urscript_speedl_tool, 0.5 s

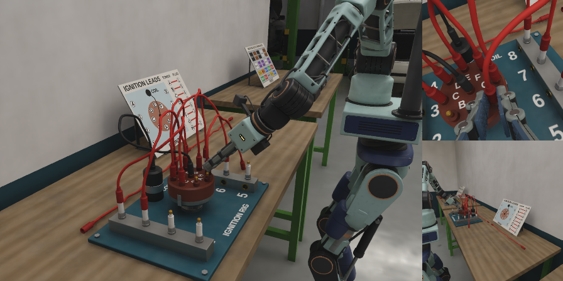R 5 366 792, -60 71 38, 54 1 84, 14. Base. Camera 1328, 0 36 93, 100 0 0

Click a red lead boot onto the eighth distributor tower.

speedl(in_tool([-0.001, -0.001, 0.000, 0.00, 0.00, 0.00]), a=5)
rq_move(201)
set_base([0.000, 0.000, 0.000])
